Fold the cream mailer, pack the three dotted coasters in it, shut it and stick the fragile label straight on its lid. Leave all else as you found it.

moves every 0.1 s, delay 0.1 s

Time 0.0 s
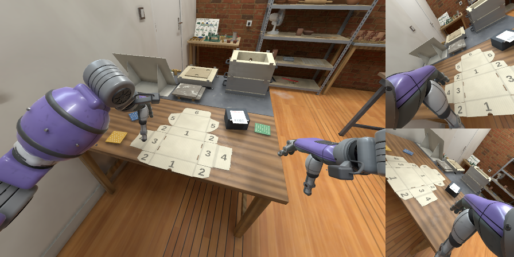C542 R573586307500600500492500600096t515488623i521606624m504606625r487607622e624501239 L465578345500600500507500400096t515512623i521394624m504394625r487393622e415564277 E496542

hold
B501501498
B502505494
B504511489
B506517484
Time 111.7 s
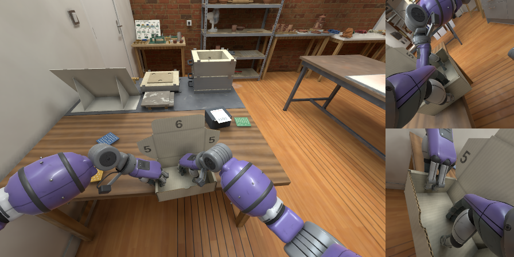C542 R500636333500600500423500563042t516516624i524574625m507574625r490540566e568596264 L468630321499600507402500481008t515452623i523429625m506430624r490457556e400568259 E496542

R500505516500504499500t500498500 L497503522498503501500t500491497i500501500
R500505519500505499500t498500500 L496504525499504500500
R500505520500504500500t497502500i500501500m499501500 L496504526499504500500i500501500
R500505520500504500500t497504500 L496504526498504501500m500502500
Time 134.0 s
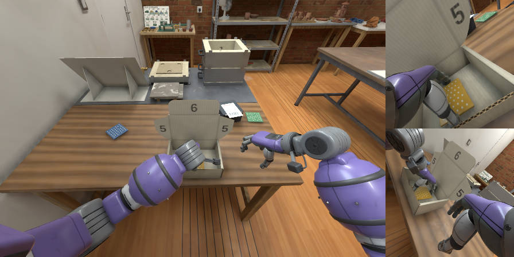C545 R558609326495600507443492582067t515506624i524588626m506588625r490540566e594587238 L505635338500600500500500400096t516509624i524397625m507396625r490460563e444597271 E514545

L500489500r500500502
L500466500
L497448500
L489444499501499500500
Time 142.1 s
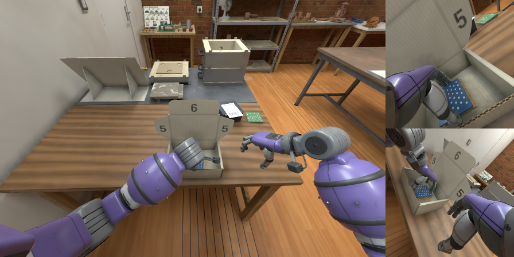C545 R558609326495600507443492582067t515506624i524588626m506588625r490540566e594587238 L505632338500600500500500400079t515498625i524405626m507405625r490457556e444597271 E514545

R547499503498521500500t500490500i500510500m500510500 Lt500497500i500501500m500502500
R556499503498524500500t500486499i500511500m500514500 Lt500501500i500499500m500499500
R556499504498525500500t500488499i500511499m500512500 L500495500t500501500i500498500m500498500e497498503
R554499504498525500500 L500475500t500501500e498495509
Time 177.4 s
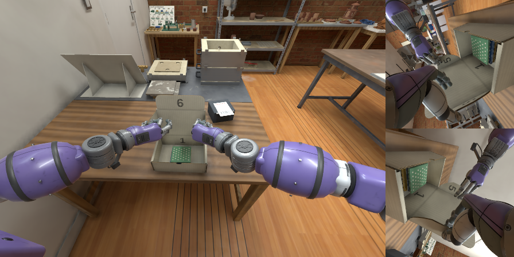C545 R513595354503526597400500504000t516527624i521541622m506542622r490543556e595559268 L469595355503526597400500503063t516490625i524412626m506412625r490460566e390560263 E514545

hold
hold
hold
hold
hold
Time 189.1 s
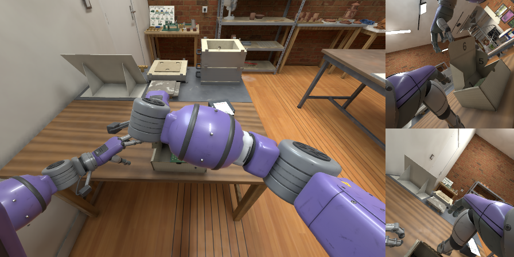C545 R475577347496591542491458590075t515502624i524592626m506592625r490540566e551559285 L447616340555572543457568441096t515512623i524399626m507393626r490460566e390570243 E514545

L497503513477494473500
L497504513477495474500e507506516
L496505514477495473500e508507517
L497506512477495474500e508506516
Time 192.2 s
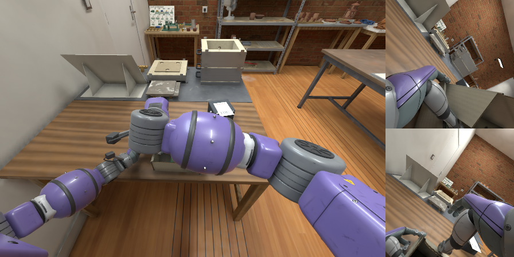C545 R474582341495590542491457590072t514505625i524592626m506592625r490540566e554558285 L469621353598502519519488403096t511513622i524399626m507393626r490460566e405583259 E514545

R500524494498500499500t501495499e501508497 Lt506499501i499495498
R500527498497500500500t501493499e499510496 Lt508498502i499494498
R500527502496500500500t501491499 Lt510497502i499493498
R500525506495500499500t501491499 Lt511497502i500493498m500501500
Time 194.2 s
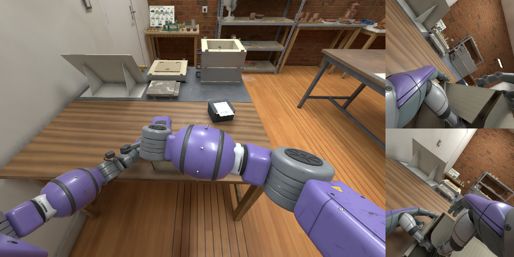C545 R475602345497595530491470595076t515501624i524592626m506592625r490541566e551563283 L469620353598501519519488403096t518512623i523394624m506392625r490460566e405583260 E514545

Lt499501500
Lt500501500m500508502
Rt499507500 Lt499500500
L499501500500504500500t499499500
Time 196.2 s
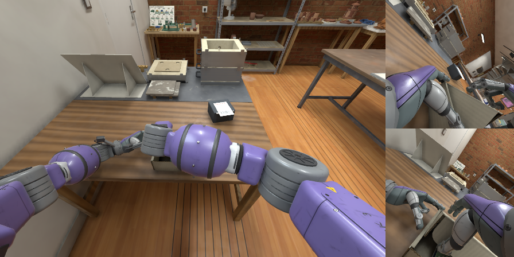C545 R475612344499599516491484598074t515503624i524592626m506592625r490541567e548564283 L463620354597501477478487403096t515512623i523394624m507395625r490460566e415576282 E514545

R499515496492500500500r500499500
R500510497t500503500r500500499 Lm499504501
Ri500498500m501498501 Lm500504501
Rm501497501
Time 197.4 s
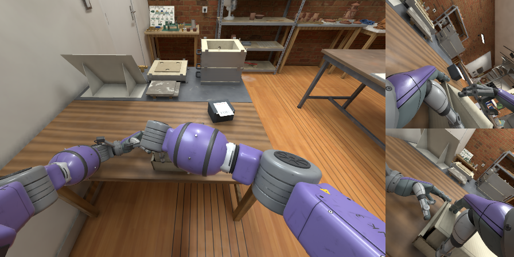C545 R475616341500600502490498600094t515494624i524602625m507604625r490540566e546564283 L463620354598501478478488403096t515512623i523394624m507394626r490460566e414577282 E514545

R500507499i500499500m500496501
R500507499495500500500
R500507499i500498501m499495501
R500508499496500500500m499494501
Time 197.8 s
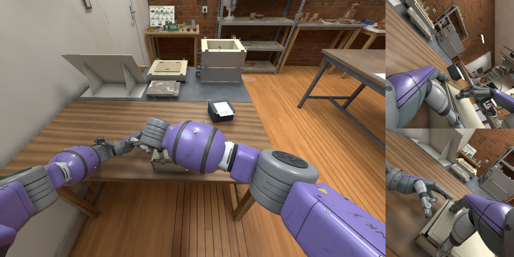C545 R474617341500600497491503600095t515493625i524601625m507604625r490540566e545564283 L463620354597501478478488403096t515512623i523394624m506394625r490460566e414577282 E514545

R500507499496500499500i500499500
R501507499496500499500m500493501
Lm500502500
Rm500492501
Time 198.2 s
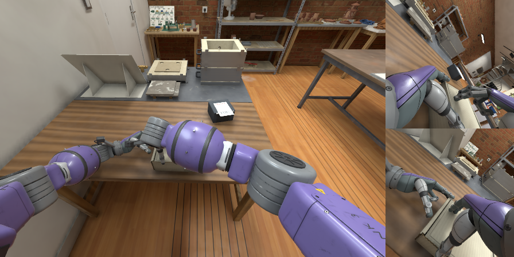C545 R474618341501600496490504599094t515493625i524600625m507603625r490540566e544564283 L463621354597501478478488403096t515512623i523394624m506394625r490460566e414577282 E514545

hold
Rm499491501
R505494498t500504500i500494500e506494504 L492494500t500491501i500506501m500501500
R513472499499501500500t500510500i500489500m500487501e519479511 L478484501501500501500t500486501i500511501
R526463503505501501500t500510500i500488500m500488500e534479509 L473478502504503504500t500486501i500512500
R542475505511501501500t500509500i500489500m500488500e548495498 L480480502508507508500i500512500
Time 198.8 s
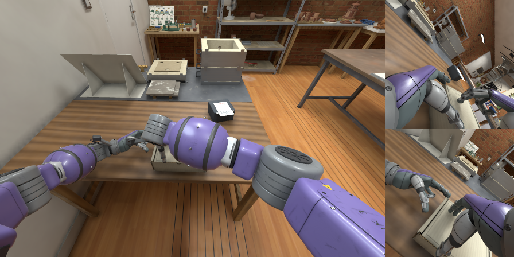C545 R478610341501600497491503600077t515500625i524592625m506592625r490540566e552558285 L457616354597503477478489403089t515503624i523403625m506395625r490460566e410572281 E514545

R553491507516501501500t500509500i500488500m500488500e555508489 L491487502510509510500t500493501i500513500
R557498508518502501500t500510500i500488500m500488500e556509484 L498491502511510511500i500514500m500499500
R556500508519502501500t500509500i500488500m500488500e553508480 L501493501512510511500t500500498i500506500
R555500508519501501500t500509500i500495500m500495500e549508476 L501494500512510511500t500495499i500505500
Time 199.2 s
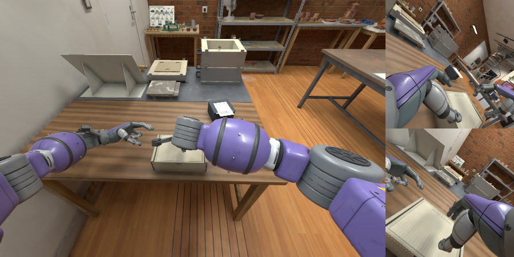C545 R501606345499598521494479598051t515511625i524577625m506577625r490541566e575561279 L453611354592522466466499406072t515493625i523419625m506395625r490460566e409567285 E514545

R557501508519501501500t500509500i500495500m500496500e547508471 L501494500512510512500i501500500m500501500
R556501508519502501500t500502499m500497499e541508469 L502494501512510512500t500492500i500506500m500507501r500500499
R556501509519502501500t501514497i499490498m500490497r500500498e536508467 L502494501512510512500t500499500i500502500m500503500r500500501
R555502509519502501500t500503500i500499500m500499500r499500500e531508467 L502495500511510512500t500497500i500501500m500506500
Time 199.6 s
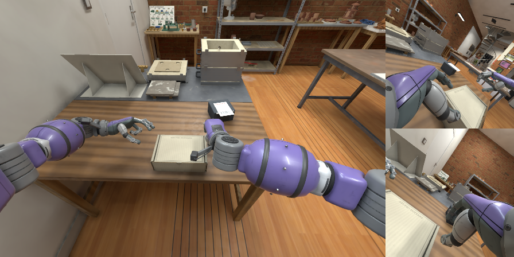C545 R525606349499588548496452588036t515519624i524571625m506570625r490541566e594564266 L453610354580544459451508413062t515487624i524423625m506398626r490460565e408562288 E514545

R556502509519502501500t501512498i500495499m500496499r500500499e527508467 L502494500511510511500t500498500m500509500r500500501
R557502509519502501500t500497501i501504501m500505502r500500501e522510467 L503495500512510512500t500497500m500512500
R557501510520502501500m500503501e516510470 L503495500512510512500m500512500
R557502510520502500500e510510475 L502494500512510512500m500512500
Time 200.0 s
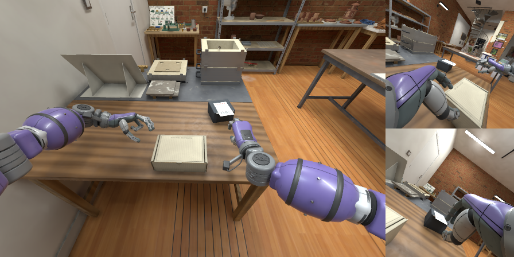C545 R550606354499571571499429571026t516527624i524568625m506568625r490540566e604568252 L454608354564564458437513424055t515485624i524422625m506409625r490460566e406557289 E514545

R542502507515501500500e505508484 L502495499512511511500m500512500
R519501503 L502495499511510511500t501485498i499508499m500505499r500500498
R504500501 L503495499511510511500t500499500i500500501m500501500r500500499
L503495499512510511500t500503500i500498500m500502500
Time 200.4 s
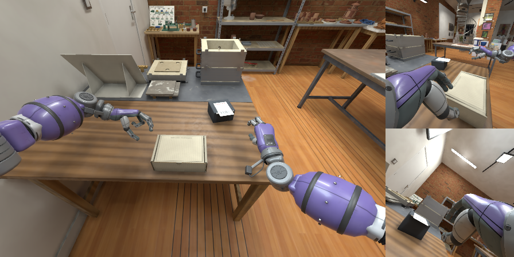C545 R564606357500558582500418558032t515523624i524570625m506570625r490541566e605570248 L454606354545581462423513437040t515478624i523426625m506420625r490460565e403552289 E514545

L503495499512510512500r500500501
L503495499512510512500
L503496499511510511500t500501500
L502495498512510512500
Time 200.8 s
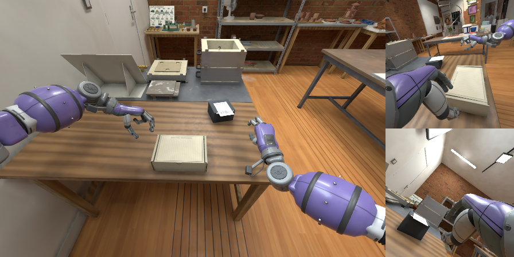C545 R564606357500558582500418558032t515523624i524570625m506570625r490541566e605570248 L454605354524593473413509451047t515484624i524422625m506422625r490460566e401548289 E514545

L503495498512510512500
L503496498512510511500
L503496498511510511500
L502496498511510512500
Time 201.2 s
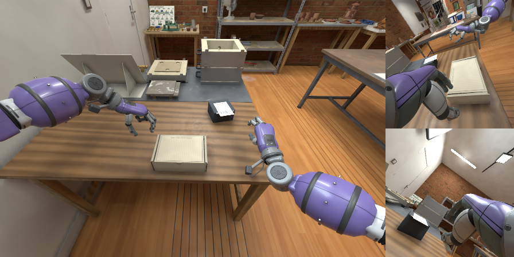C545 R564606357500558582500418558032t515523624i524570625m506570625r490541566e605570248 L455603354504599488406500466047t515484624i524422625m506422625r490460566e399544288 E514545

L502497499509508509500
L501499499
hold
L500500500500500500500
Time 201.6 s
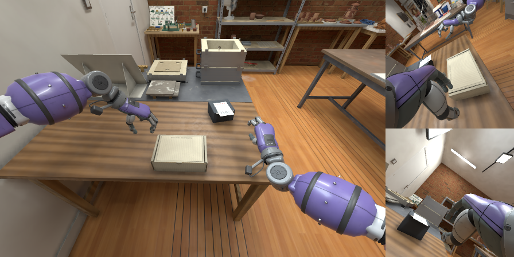C545 R564606357500558582500418558032t515523624i524570625m506570625r490541566e605570248 L455602354493600498404493474047t515484624i524422625m506422625r490460566e399543288 E514545

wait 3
B500499501
B503495507
R500500500 B509488518
B515481530
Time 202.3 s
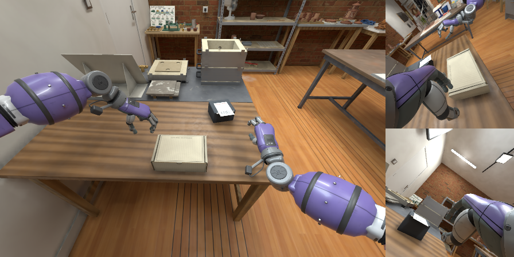C545 R564605357500558582500418558032t515523624i524570625m506570625r490541566e607570249 L455602354493600498404493474047t515484624i524422625m506422625r490460566e400543288 E514545

B519475538
B522471543
B522471544
B520474540
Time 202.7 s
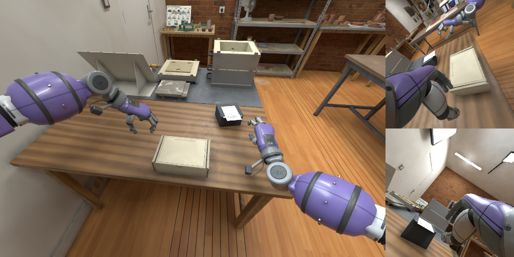C545 R564606357500558582500418558032t515523624i524570625m506570625r490541566e607570250 L455602354493600498404493474047t515484624i524422625m506422625r490460566e399543287 E514545

B515479532
B510486521
B504495509
hold
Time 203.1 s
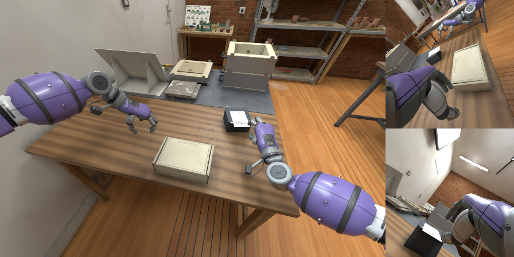C545 R564606357500558582500418558032t515523624i524570625m506570625r490541566e605570248 L455602353493600498404493474047t515484624i524422625m506422625r490460566e398543288 E514545

hold
hold
hold
hold
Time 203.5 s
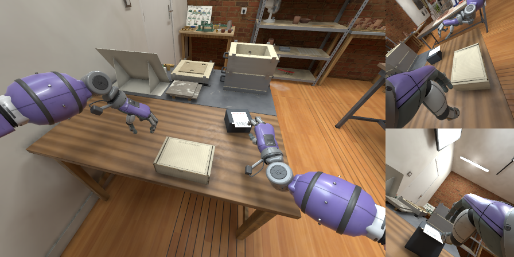C545 R564606357500558582500418558032t515523624i524570625m506570625r490541566e605570248 L455602354493600498404493474047t515484624i524422625m506422625r490460566e399543288 E514545

hold
R499513510503500500500
R499527520505500500500
R499532524506500500500
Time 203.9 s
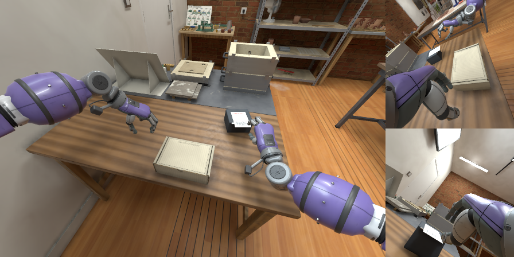C545 R564610360500555583500417555032t515523624i524570625m506570625r490541566e600574251 L455602354493600498404493474047t515484624i524422625m506422625r490460566e399543288 E514545

R499529522506500500500
R498518512
R499506504
hold
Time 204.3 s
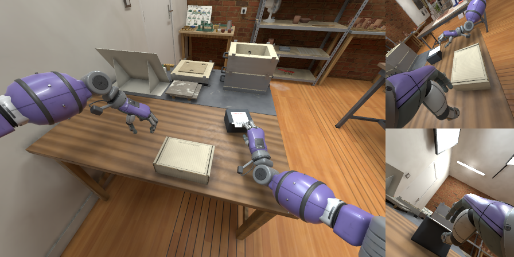C545 R563619367500550587500413550032t515523624i524570625m506570625r490541566e591578256 L455602354493600498404493474047t515484624i524422625m506422625r490460566e399543288 E514545

R501500500
R500500501
R499499508
R498499514500501500500
R498499516
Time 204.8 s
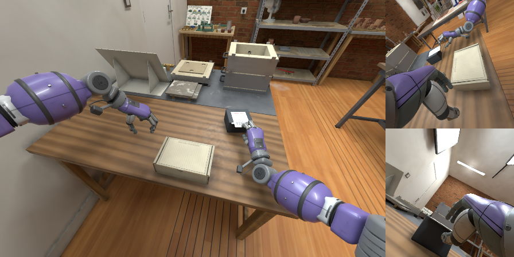C545 R563619370500550587500413550032t515523624i524570625m506570625r490541566e588578259 L455602354493600498404493474047t515484624i524422625m506422625r490460566e399543288 E514545

R499500514500501500500
R500500514
R500500512
R500500508
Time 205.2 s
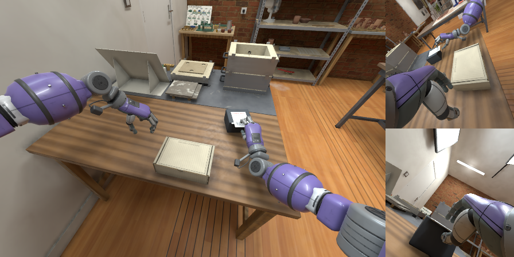C545 R563619376501550587501413550032t515523624i524570625m506570625r490541566e583578263 L455602354493600498404493474047t515484624i524422625m506422625r490460566e399543288 E514545

hold
hold
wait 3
R500500499
hold
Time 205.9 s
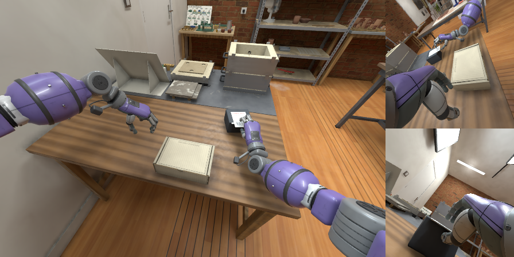C545 R563619377501550587501413550032t515523624i524570625m506570625r490541566e583577264 L455602354493600498404493474047t515484624i524422625m506422625r490460566e399543288 E514545

R500500499
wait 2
Rt500503500i500497500m500497500
Rt500505500i500495500m500495500
Rt500505500i500494500m500495500
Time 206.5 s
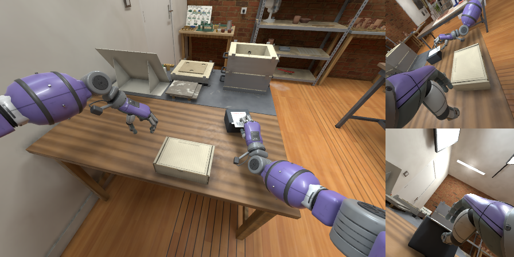C545 R563619377501550587501413550029t515525624i524569626m506569625r490541566e583578263 L455602354493600498404493474047t515484624i524422625m506422625r490460566e399543288 E514545

Rt500505500i500494500m500495500
Rt500504500i500494500m500495500
Rt500504500i500494500m500495500
Rt499504500i500494500m500495500
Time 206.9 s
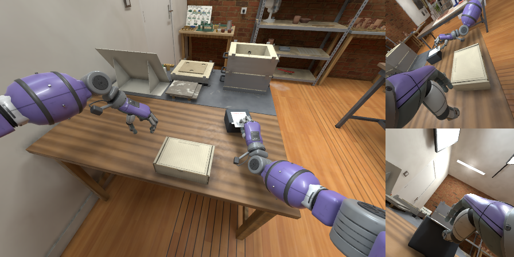C545 R563619377501550587501413550016t516530624i524561626m506562625r490541566e583578263 L455602354493600498404493474047t515484624i524422625m506422625r490460566e399543288 E514545

Rt499504500i500494500m500495500
Rt500504500i500494500m500495500
Rt500505500i499494500m500494500
Rt500505500m500494500
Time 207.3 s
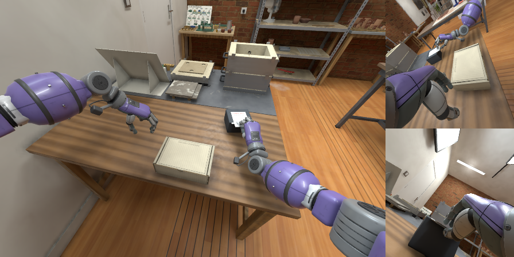C545 R563619377501550587501413550005t515535624i524554626m506556626r490541566e583578263 L455602354493600498404493474047t515484624i524422625m506422625r490460566e399543288 E514545

Rt500505500m500495500
Rt500503499i499496499m500499499
Rt501509497i499494498m500497498r500500498
Rt502514494i498491496m499495496r500500497
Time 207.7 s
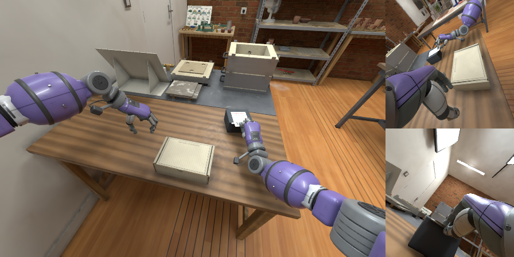C545 R563619377501550587501413550000t515537625i524552626m506553626r490541566e583578263 L455602354493600498404493474047t515484624i524422625m506422625r490460566e399543288 E514545

Rm499494496
R500500499r500500497
R500496493r500500497
R500492485i498491497m500495498e520497488
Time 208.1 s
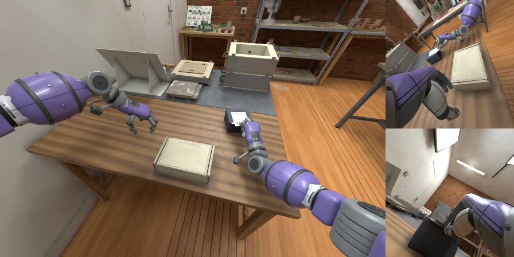C545 R563618377501550587501413550000t515540623i524552626m506552624r490541562e584577263 L455602353493600498404493474047t515484624i524422625m506422625r490460566e399543288 E514545

R499488478t501511496r500500497
R500484478
R500480478r500501497
R500477477
